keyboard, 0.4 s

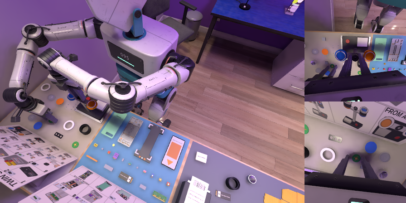R -568 806 337, 0 100 0, -95 0 30, 51. L -354 654 395, 0 100 0, 97 0 -26, 26. Base. Camera 826, 1 87 49, 100 -2 0

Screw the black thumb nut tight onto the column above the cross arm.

R> f2 L> f7 x9
